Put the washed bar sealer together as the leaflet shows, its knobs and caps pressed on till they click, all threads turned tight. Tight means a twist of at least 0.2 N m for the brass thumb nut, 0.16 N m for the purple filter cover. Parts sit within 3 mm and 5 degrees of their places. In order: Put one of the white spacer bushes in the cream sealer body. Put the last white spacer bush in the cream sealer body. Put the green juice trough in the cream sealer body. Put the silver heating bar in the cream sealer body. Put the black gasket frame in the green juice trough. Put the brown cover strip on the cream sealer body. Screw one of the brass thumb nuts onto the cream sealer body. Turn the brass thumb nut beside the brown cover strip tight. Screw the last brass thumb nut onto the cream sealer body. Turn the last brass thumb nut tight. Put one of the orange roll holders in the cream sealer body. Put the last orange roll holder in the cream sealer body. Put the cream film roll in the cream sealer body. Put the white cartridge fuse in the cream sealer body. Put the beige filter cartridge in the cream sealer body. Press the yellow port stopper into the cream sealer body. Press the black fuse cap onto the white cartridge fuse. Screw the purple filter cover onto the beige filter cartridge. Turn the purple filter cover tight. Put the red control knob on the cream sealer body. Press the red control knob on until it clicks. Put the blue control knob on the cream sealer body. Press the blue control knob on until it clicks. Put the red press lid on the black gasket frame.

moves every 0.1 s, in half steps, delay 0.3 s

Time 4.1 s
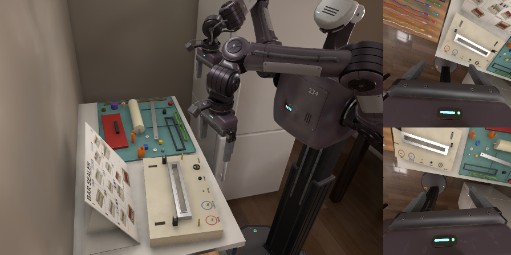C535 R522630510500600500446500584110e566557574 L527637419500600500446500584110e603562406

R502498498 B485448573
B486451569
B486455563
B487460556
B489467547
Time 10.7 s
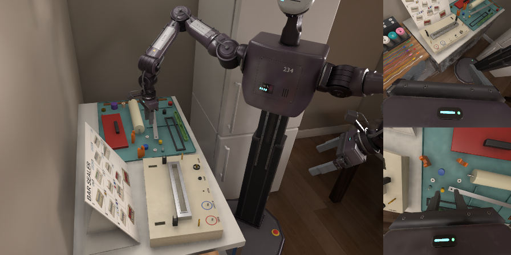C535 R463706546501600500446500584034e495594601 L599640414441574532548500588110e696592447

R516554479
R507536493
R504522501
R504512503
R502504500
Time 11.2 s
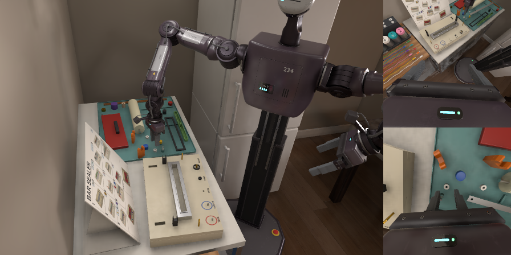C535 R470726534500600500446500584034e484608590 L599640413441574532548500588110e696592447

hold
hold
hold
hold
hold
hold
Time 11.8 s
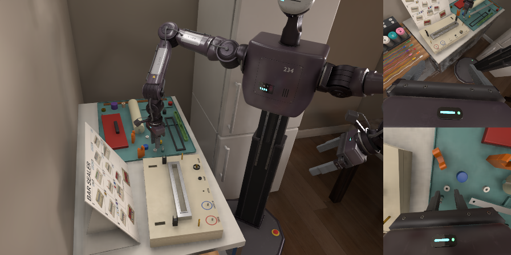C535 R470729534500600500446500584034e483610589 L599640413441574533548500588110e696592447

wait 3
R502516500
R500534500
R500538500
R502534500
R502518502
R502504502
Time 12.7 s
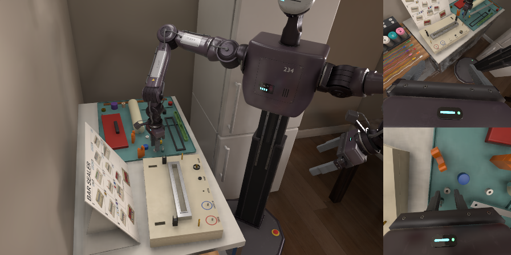C535 R470734534500600500446500584034e482612587 L599640414441574532548500588110e696592447

hold
hold
R502498500500500500479
hold
hold
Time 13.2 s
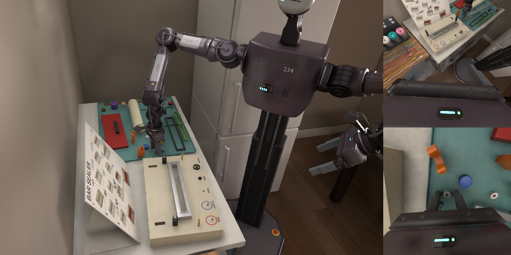C535 R470738534500600500446500584034e481615585 L599640414441574532548500588110e696592447

hold
hold
hold
R502494502500500500496
R502478502
R504460499
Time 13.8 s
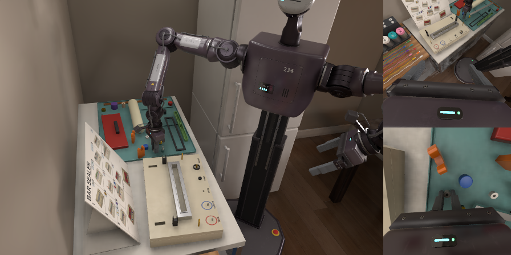C535 R470738534500600500446500584016e481615585 L599640414441574533548500588110e696592447

R508452491
R518454481500498500500
R530456463500496500500
R541460447500496500500
R553464431500494500500
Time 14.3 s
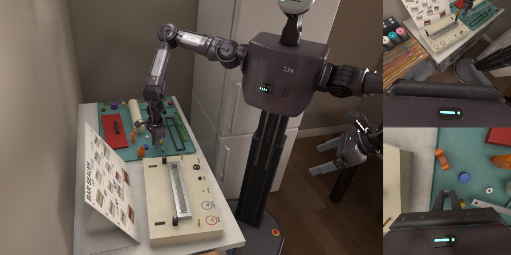C535 R471731533500600500446500584016e482611588 L599640414441574532548500588110e696592447

R561466418500492500500
R565472409500490498500
R567476401500490500500
R566478397500490500500e478562398
R562480396500492500500e484550385
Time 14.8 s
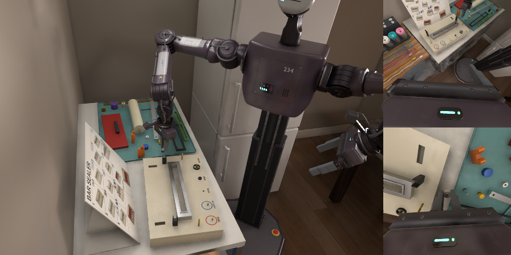C535 R484719514500600500441500580016e479616582 L599640413441574532548500588110e696592447

R558480393500492500500e491528374
R559482391500490500500e498504367
R551484388500490500500e507480363
R549486387500490500500e517464367
R545486387498490500500e531452367
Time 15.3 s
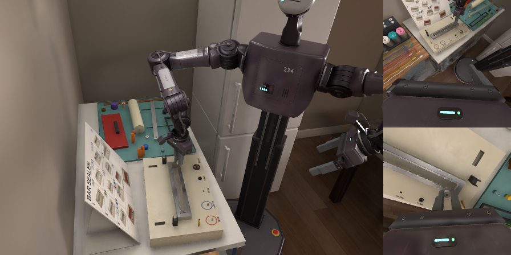C535 R500714488500600500434500575016e475631554 L599640413441574532548500588110e696592447

R540484384498490500500e544444374
R534484382498490500500e556464383
R532488384498490500500e567480391
R528490389500490500500e578482397
R523490395498492502500e582486408
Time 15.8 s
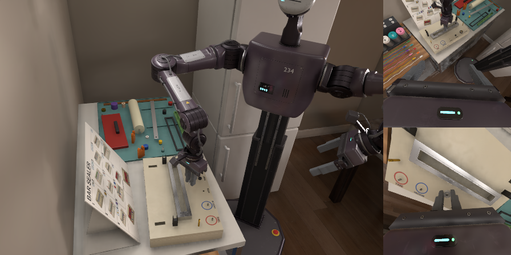C535 R513710452500600500427500568016e481620518 L600640413441574532548500588110e696592447

R518494412498494502500
R513500433498494500500
R509508455498496500500
R503514474498498500500
R500520488500498500500
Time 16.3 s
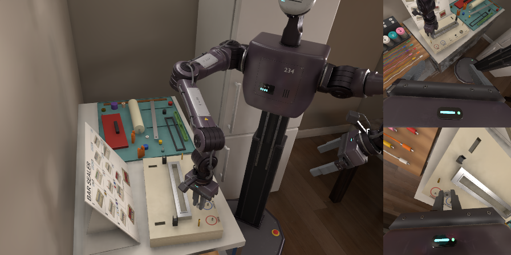C535 R520708423500600501422499562016e501616493 L600640413441574533548500588110e696592447

R501522496
R502518502
R499512506
hold
hold
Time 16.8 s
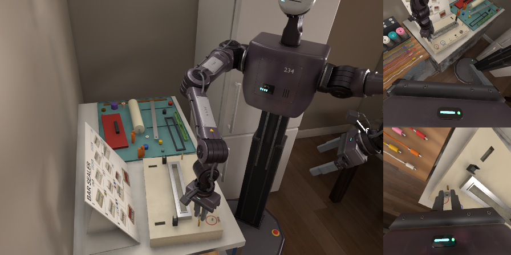C535 R521713417500600501420500560016e511619486 L600640413441574532548500588110e696592447

R499500504
hold
hold
hold
hold
R498496508
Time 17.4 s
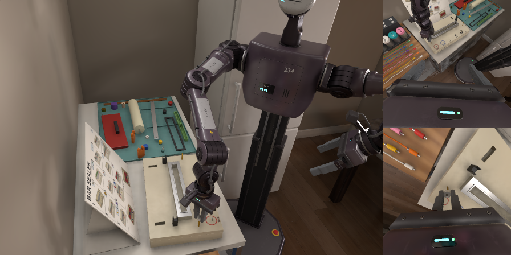C535 R521715417500600500420500561016e511620486 L600640413441574533548500588110e696592447

R496496509
R496498507
hold
hold
hold
hold
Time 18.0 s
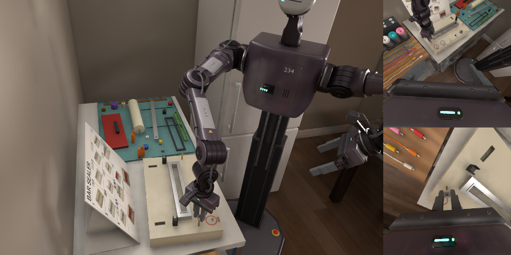C535 R521715417500600500420500560016e511620487 L600640413441574533548500588110e696592447

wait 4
R501508504
R501514504498500500500
R499510506
R499502506
hold
hold
R499508504
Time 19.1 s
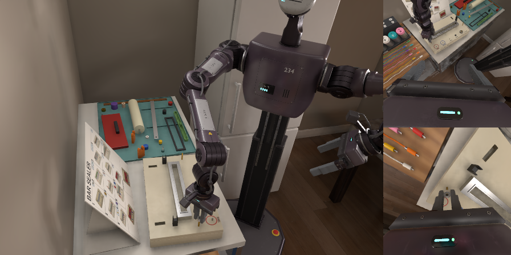C535 R521717417500600500420500560016e510621487 L600640413441574533548500588110e696592447

R499516504
R499512504
hold
hold
hold
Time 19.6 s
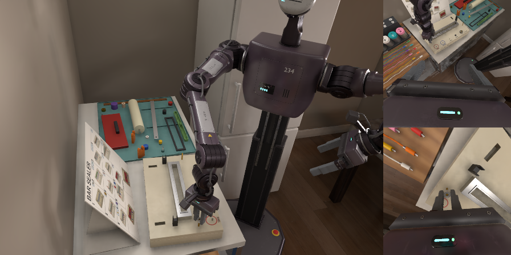C535 R521719417500600500420500560016e511623487 L600640413441574533548500588110e696592447

R499510506
R501524506
R501526504
R499522504
R499512504
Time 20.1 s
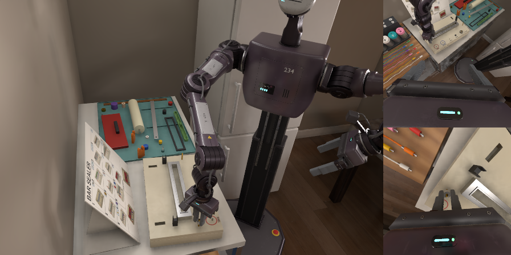C535 R521721417500600500420500560016e511624487 L600640413441574533548500588110e696592447

hold
hold
hold
R499500506500500500518
hold
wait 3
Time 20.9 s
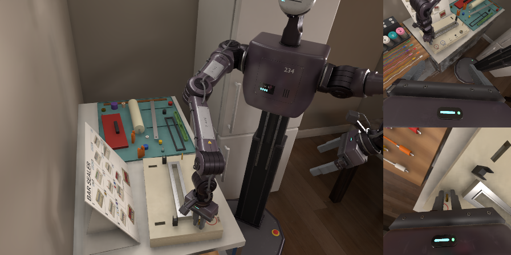C535 R521725417500600500420500560016e513627486 L600640413441574533548500588110e696592447

hold
R501492504
R501468504
R499444504
R498440508e490466500
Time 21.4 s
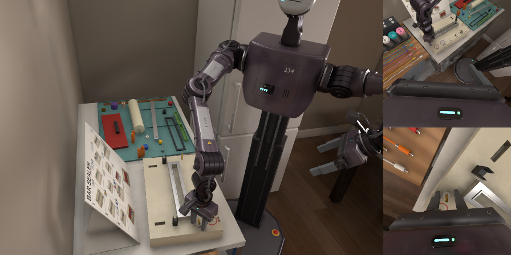C535 R521726417500600500420500560034e513627486 L600640413441574533548500588110e696592447

R498446512500498500500e489466506
R488456528500490500500e472468517
R478468551500482498500
R463480580500470498500
R454486605500462500500
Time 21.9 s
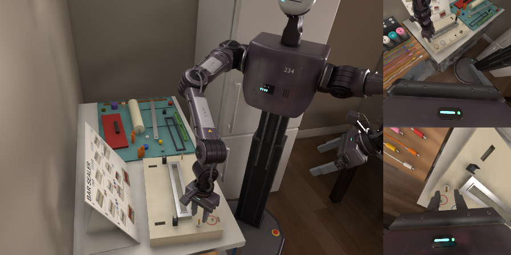C535 R521713418500600500420500560034e509619488 L600640413441574533548500588110e696592447

R448490616500458500500
R449494620502456500500
R449498620502454500500e442482596
R449500620500454500500e450480604
R447502620500454500500
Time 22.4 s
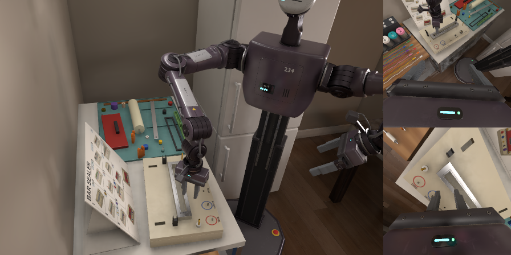C535 R510708440500600499406500534034e488613507 L599640413441574533548500588110e696591447

R447504620502454500500
R447506620502454500500
R447506620502456500500
R447508620502456500500
R449512620500454500500
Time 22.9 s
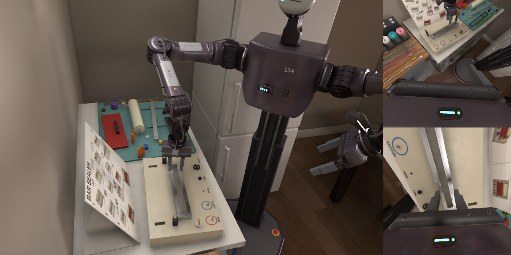C535 R496708473500600499400500490034e474609538 L600640413441574533548500588110e696592447

R450514618500454500500
R450516618500454500500
R450516618502454500500
R450518616502454500500
R450522616500454500500e554504584
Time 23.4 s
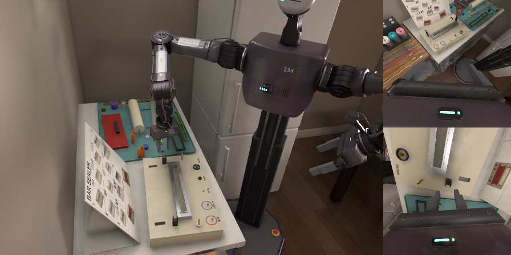C535 R481711506500600500414500449034e476615575 L599640414441574533548500588110e696592447

R448524616500456502500e554498568
R448524616502456502500
R454524609500456502500
R461528592500462500500
R470532569500472500500
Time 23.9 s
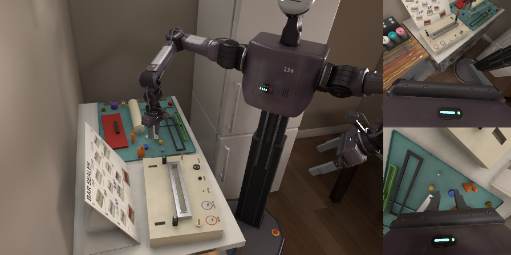C535 R467717538500600500443500418034e492619602 L599640414441574533548500588110e696592447

R484532540500484502500
R494528517500494502500e495504495
R499520504e495508495
R502512500
hold
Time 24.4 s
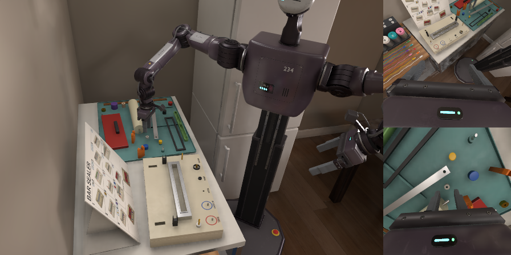C535 R457725560500600500469500405034e498617608 L599640414441574532548500588110e696591447

hold
hold
hold
hold
R505498497
hold
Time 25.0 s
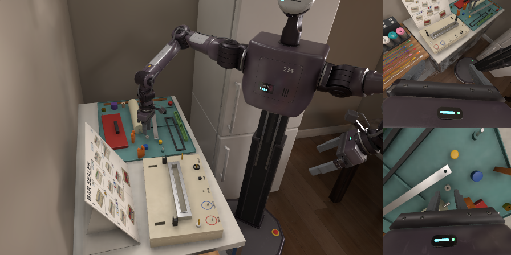C535 R457729561500600500470500405034e498618607 L599640414441574532548500588110e696591447

R504498499
hold
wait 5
R502518502502498500500
R502536502
R500540500
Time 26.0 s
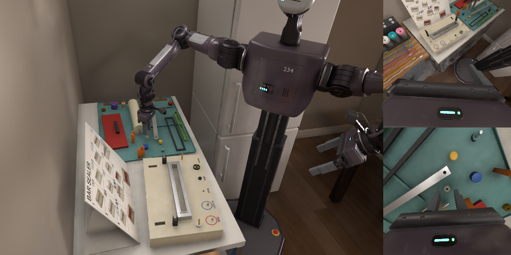C535 R457729560500600500470500405034e497618607 L599640414441574532548500588110e696591447

R500536500
R502520502
hold
hold
hold
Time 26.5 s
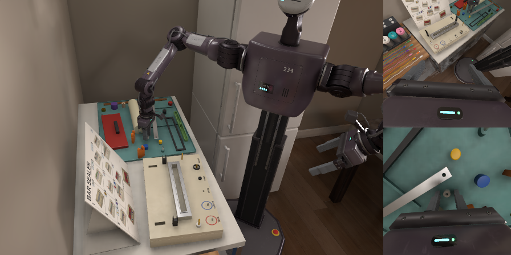C535 R457738560500600501471501404034e493618602 L599640413441574532548500588110e696591447

R502498500500500500479
hold
hold
hold
hold
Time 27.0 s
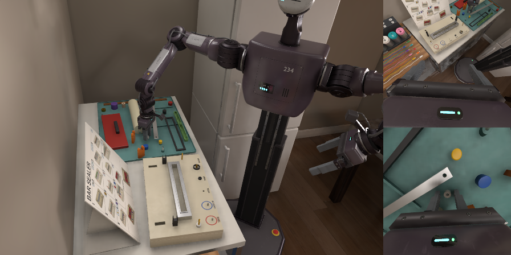C535 R457738560500600501471501404034e492618602 L599639414441574532548500588110e696591447

hold
R502496500
R502478500500500500495
R504460499
R510452490500498500500
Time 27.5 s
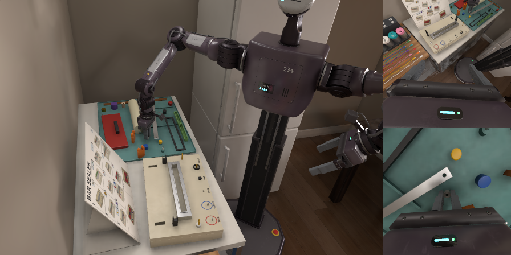C535 R457738560500600501471501404017e492618602 L599640414441574532548500588110e696591447

R515452475
R524454454500496500500
R533458437500496500500
R542466421500494500500
R551474410500492500500
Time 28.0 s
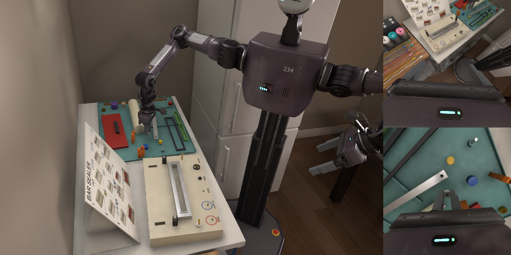C535 R458728557500600500472500404016e496617606 L599639414441574532548500588110e696591447

R560480406500492500500
R570484406498492500500
R579482412498492500500
R586478419500492500500
R588474430500494498500
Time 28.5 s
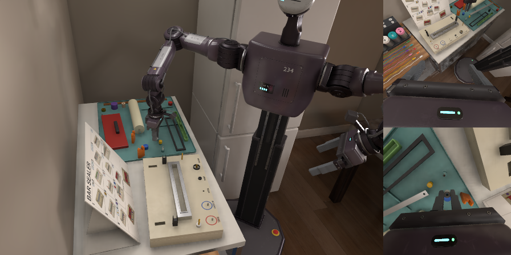C535 R472719532499600500478500402016e489617598 L599640413441574533548500588110e696591447

R586470440500494498500
R573470453500494500500
R558476465500496500500e479492441 Le495498497
R541488478498496500500
R526498485
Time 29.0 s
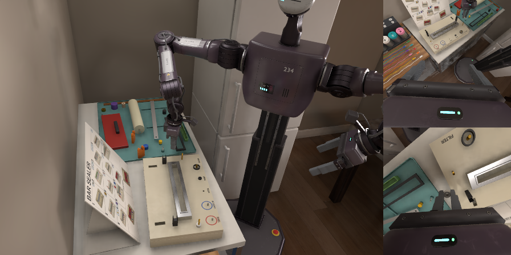C535 R495713512500600500485500401016e478617580 L599640413441574533548500588110e696592447

R515512495
R506520499
R500518500
R500510500
R502504502
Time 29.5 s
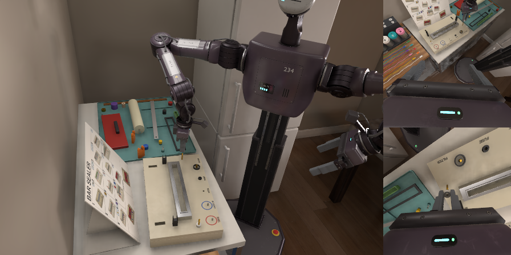C535 R504712507500600500487500401016e475616569 L599640413441574532548500588110e696592447

hold
hold
hold
hold
hold
R498500502
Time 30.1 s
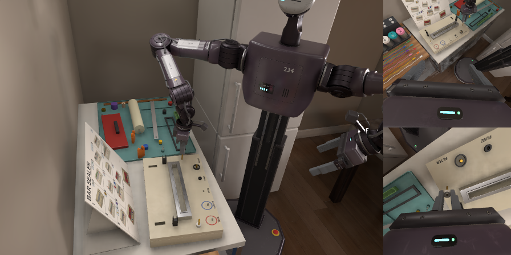C535 R504715507500600500487500401016e475617568 L599640413441574533548500588110e696592447

hold
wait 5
R502508502502500500500
R502514502
R502510502
hold
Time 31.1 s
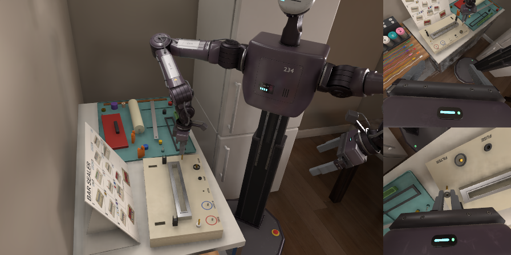C535 R503715507500600500487500401016e475617568 L599640413441574533548500588110e696592447

R502500502
hold
R502500502
R502508502
R502516502
R500512500
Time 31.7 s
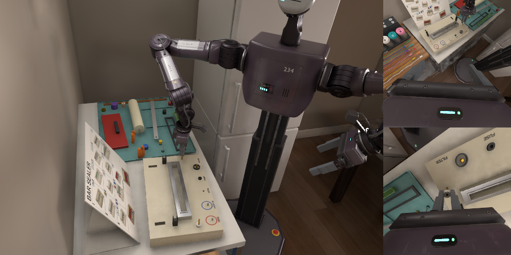C535 R503717507500600501487500401016e474617567 L599640413441574532548500588110e696592447

hold
hold
hold
hold
R498502502
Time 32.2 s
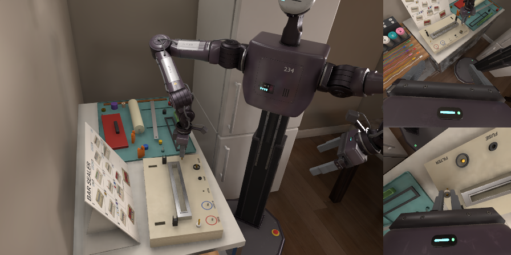C535 R503719507499600501487500401016e474617566 L600640414441574532548500588110e696592447

R498502500
hold
R502498500
R504498501
R504498503
R503498505
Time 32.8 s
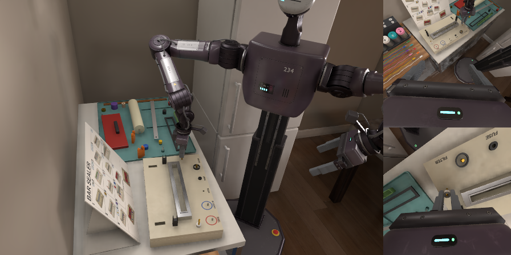C535 R503719506500600501487501401016e474618566 L599640413441574533548500588110e696592447

R501498504
R499500504
hold
R498498502
R500498500
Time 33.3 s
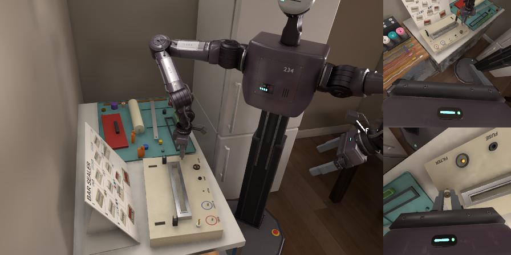C535 R503719507500600500487500401016e474618566 L599640413441574533548500588110e696592447

hold
R502500502
hold
hold
hold
hold
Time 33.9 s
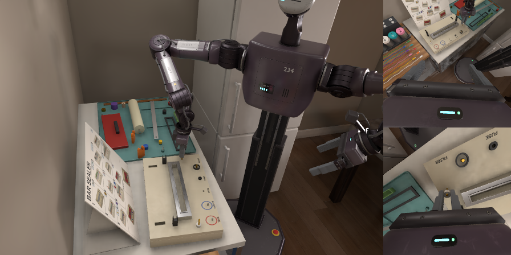C535 R503719507500600501487500401016e474618566 L599640413441574533548500588110e696592447

R502500500
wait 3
R502512502
R502526502
R500528502
R500522502
